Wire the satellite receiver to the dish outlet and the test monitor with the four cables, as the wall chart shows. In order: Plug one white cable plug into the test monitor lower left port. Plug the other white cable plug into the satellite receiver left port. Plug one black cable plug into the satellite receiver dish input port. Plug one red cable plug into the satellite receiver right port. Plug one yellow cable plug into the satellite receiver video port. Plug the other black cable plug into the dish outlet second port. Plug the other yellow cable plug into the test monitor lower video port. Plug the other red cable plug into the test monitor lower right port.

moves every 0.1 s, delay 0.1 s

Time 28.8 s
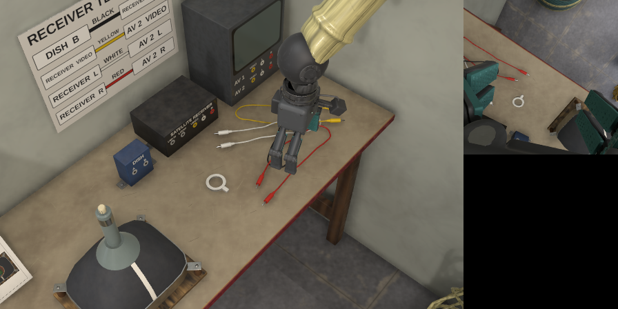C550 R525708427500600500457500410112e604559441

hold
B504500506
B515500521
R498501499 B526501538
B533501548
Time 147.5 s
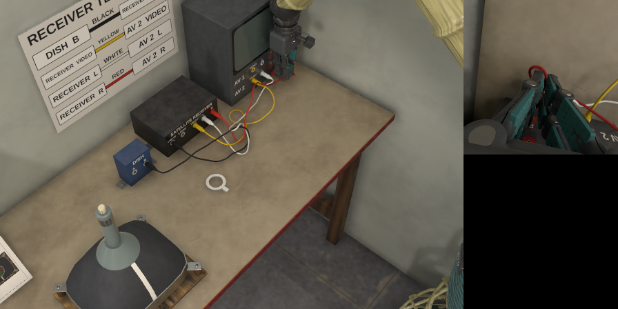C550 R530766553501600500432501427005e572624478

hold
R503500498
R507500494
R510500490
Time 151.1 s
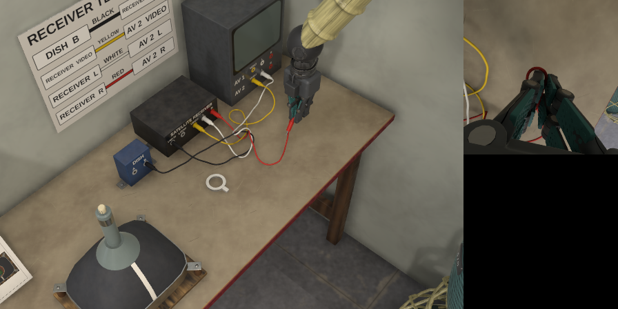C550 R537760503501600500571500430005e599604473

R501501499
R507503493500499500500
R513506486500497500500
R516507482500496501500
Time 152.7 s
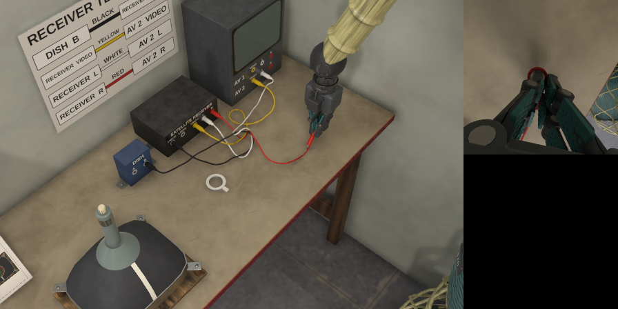C550 R550768497500600500576500435005e602603474

R503502504
R503502504
R503502503
R503503503
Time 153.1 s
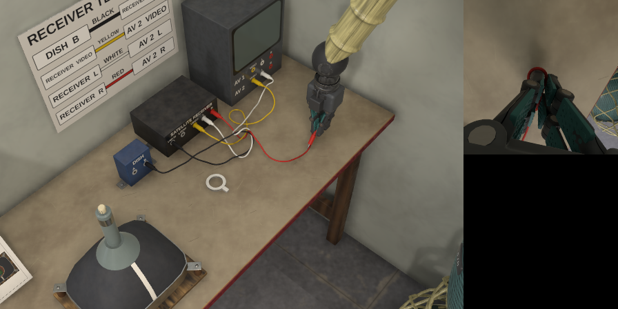C550 R552769499500600500576500435005e602604476

R503504503
R503504503
R503503503
R503503503
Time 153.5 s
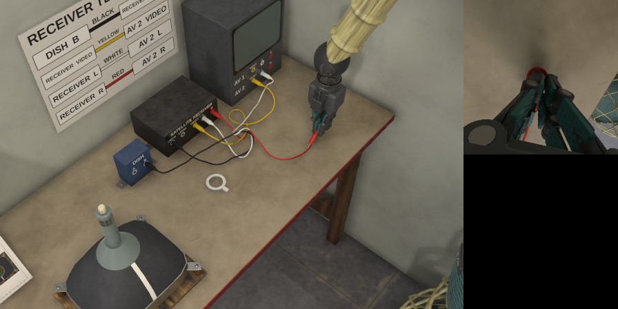C550 R553770500500600500576500435005e602605477

R503504503
R503505503
R502504503
R502504503
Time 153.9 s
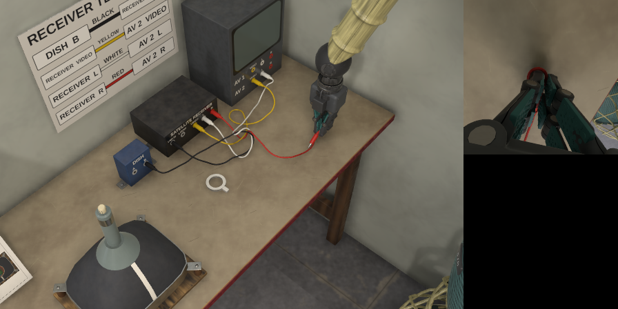C550 R554772502500600500576500435005e601606479

R503504503
R503505502
R502504502
R501502501
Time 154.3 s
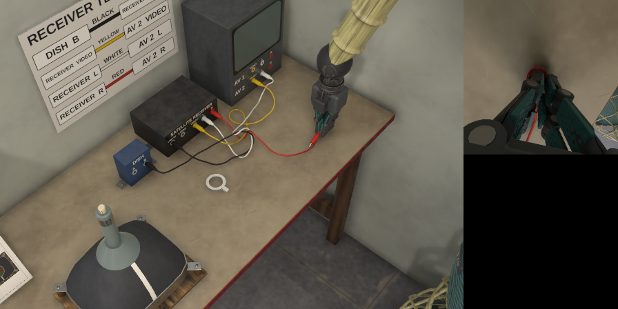C550 R555774503500600500576500435005e601607481

hold
hold
hold
hold
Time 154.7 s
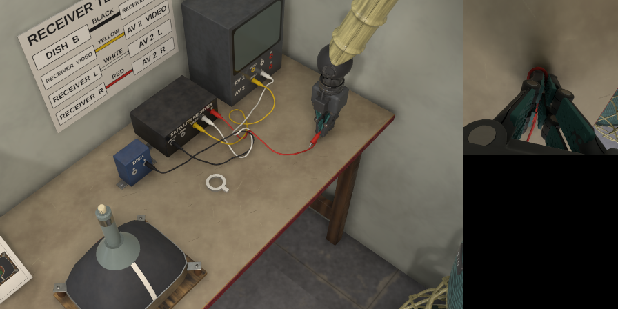C550 R555774503500600500576500435005e601607480

hold
hold
hold
hold
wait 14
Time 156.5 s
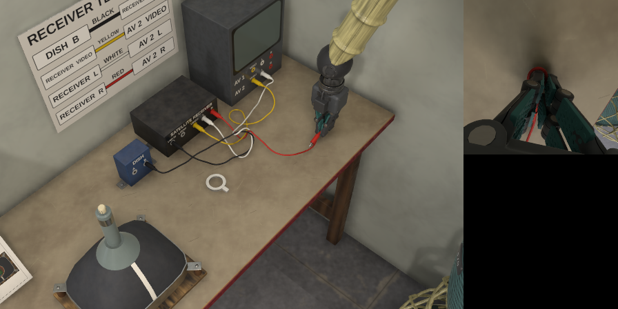C550 R555774503500600500576500435005e601607480

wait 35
R500500500500500500519
hold
hold
hold
R500500499500500500508
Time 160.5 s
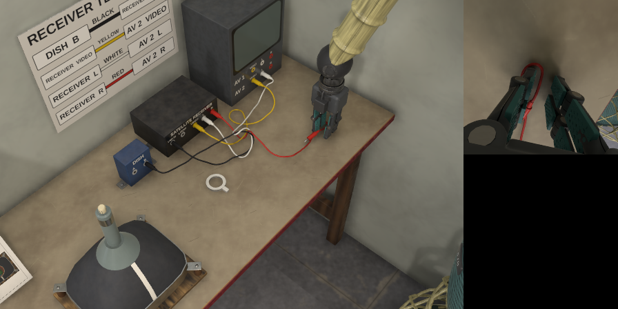C550 R555774503500600500576500435025e601607481

R500494499
R499485499500500500513
R499481498
R499484498
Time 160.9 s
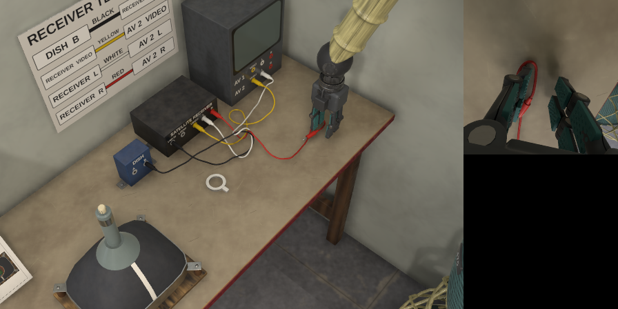C550 R555769502500600500576500434046e605604478

R499491498
hold
hold
hold
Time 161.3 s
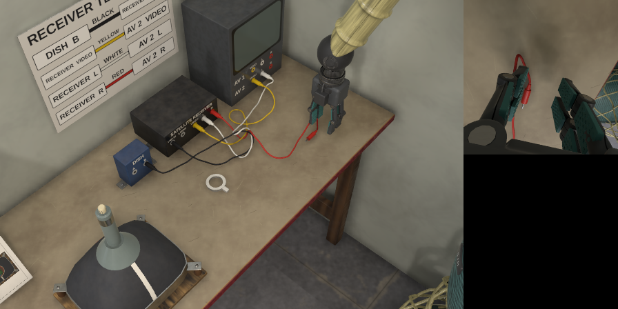C550 R555767502500600500576500435046e606603477

R500500500501500499479
R500500501502500498500
R499500501504501497500
R500500502505502496500
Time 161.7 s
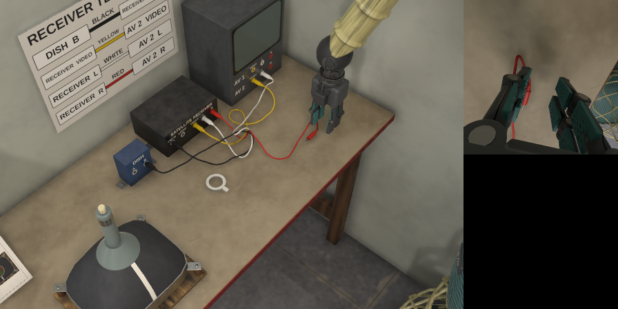C550 R555767503503600503575500434025e602603473

R500501502504501496500
R500504502504501497500
R500507502503501498500
R498510502502501498500
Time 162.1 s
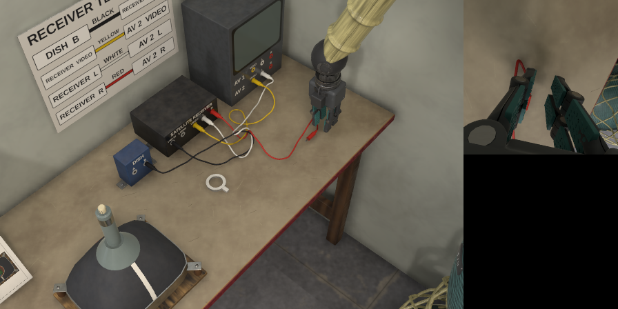C550 R555769503508599508574500433025e594604467

R496510503
R494507505
R495502505
R497500503
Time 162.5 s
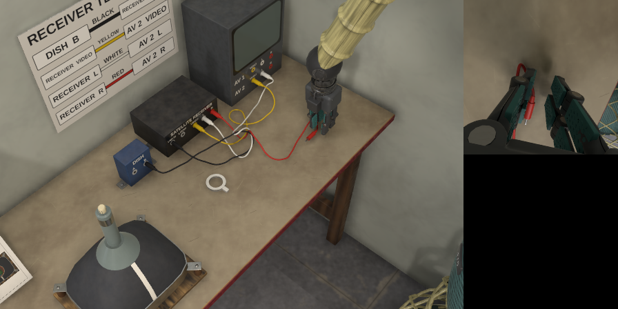C550 R553772505509599509574499432025e590607468

hold
hold
hold
hold
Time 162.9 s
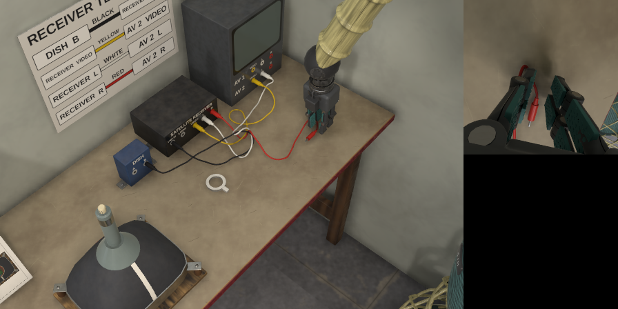C550 R552772506509599509574500432025e590607468

R499503499500499500500
R499507499
R499508500500499500500
R500507500
R500504499
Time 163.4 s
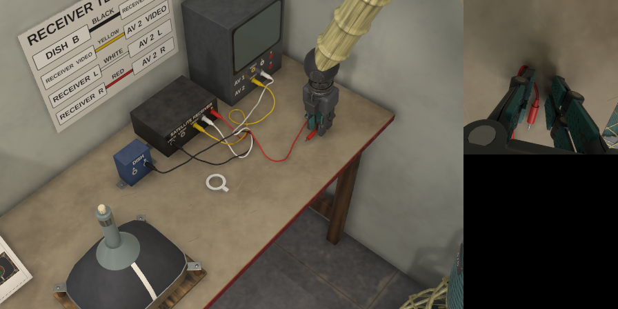C550 R552775506509599509575500433025e588609469

hold
R500502499500499500500
hold
R500502500500500500500
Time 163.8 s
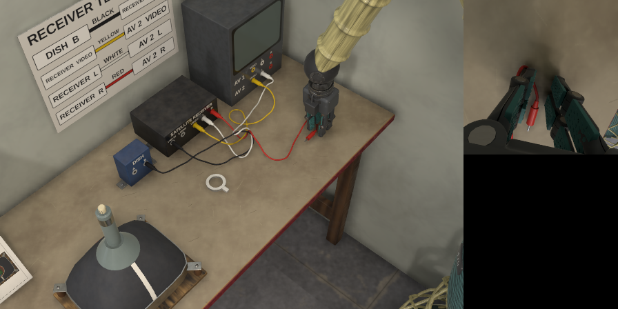C550 R552775506508599509575500434025e588608469

R500502499500500500490
R500502499500500500490
R500502500500500500490
R500501500500500500493
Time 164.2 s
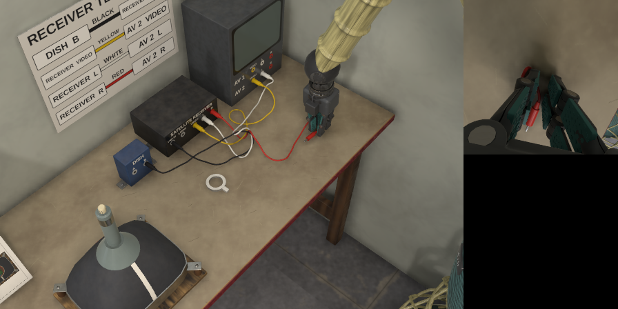C550 R552775505508599509575500434013e588608470

R500501500500500500487
hold
R500499500e496500494
R500490500e503494491
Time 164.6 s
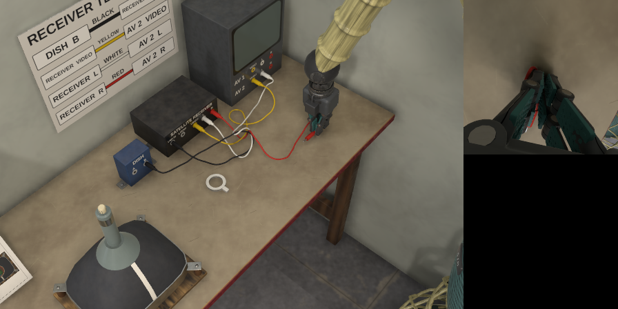C550 R552775506508599509575500434005e588609469

R500478499e516487491
R501463499e529480489
R500453500500501500500e536476486
R499449504500505499500e536478485
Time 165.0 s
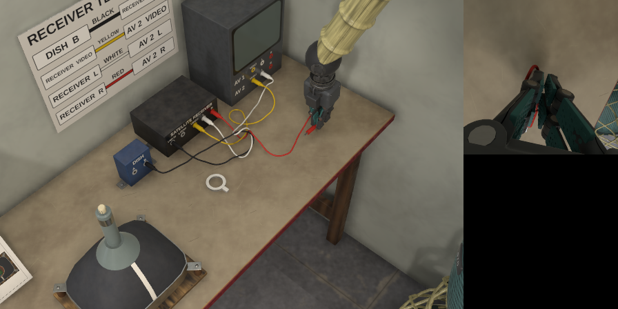C550 R552761505507599509575500434005e599600463

R498453508500511499500
R497468516499522500500
R495483523499532500500
R493493527499536500500
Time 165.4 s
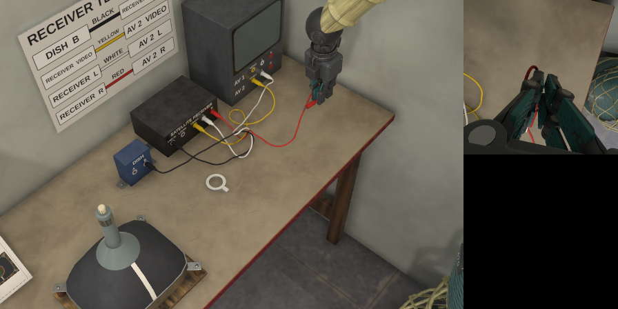C550 R551746510509599506556500417005e605596459

R493497527500536501500
R494497526501536501500
R494497526500536501500
R494498526500535501500
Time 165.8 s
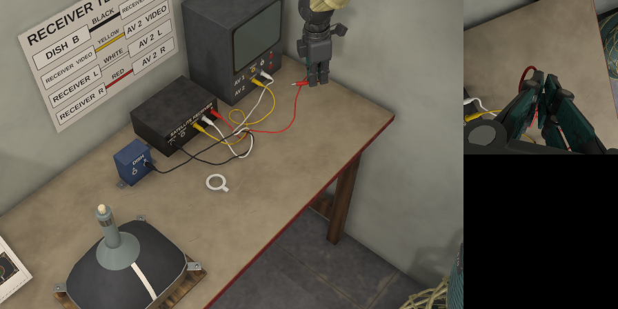C550 R549744522510600500504500400005e597600460

R494499526501535501500e477512499
R494498524501533501500e478512497
R495497522501530501500
R496498518501524501500
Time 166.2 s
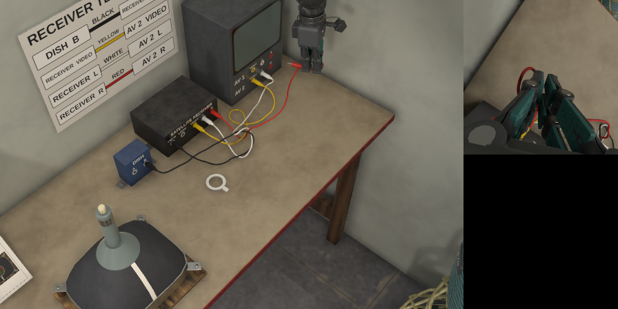C550 R546744533507600496454500411005e588605460

R497499512500517500500
R498499508501512500500
R499499505501508500500
hold
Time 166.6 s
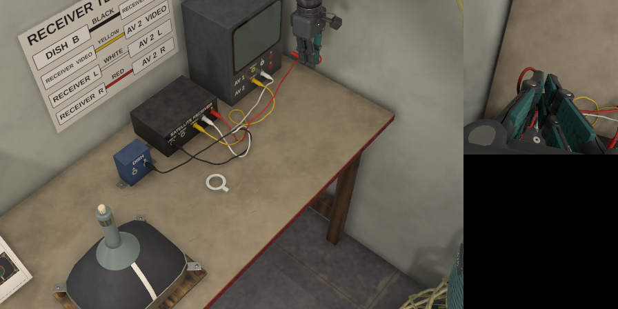C550 R545743539506600495433501426005e584608460

hold
hold
R500499500
hold
R499504501
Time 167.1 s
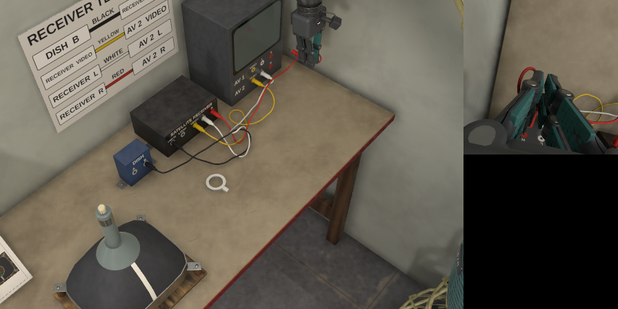C550 R545743539506600495432501426005e584608460

R498512502
R496523504499499500500
R493533507
R492536508499499499500
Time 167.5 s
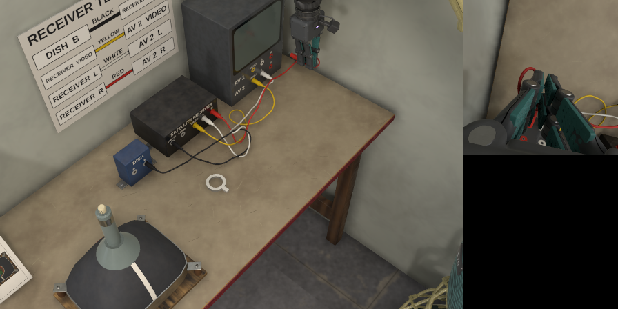C550 R544750541506600494433500426005e580613467

R492533508e481521518
R491525508500499500500
R491517507
R493510506
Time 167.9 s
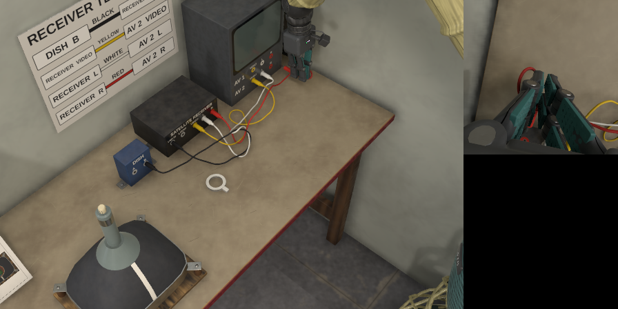C550 R540764545508599493434500425005e574621474

R494506505
R496503503
hold
hold
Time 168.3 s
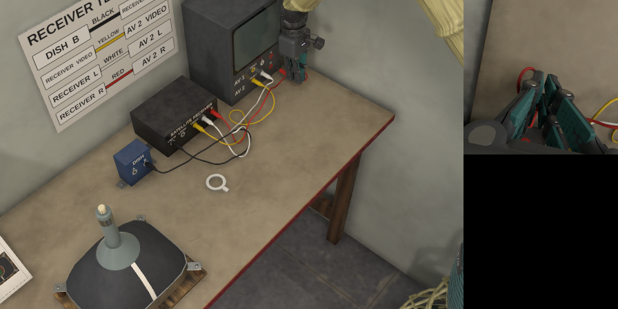C550 R538766547507600493434500425005e573623476

hold
R495499501
R491500502
R491500503
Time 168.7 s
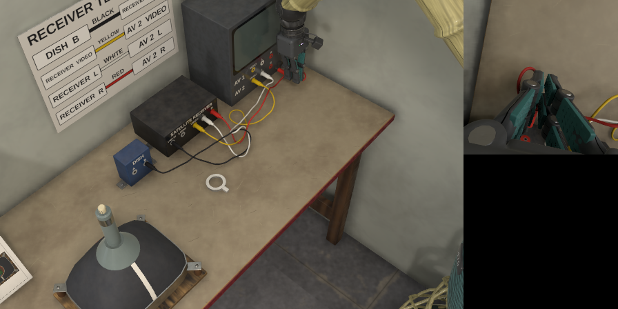C550 R535767547507600493434500425005e572624476

R493500504
R494499505
R494499505
hold
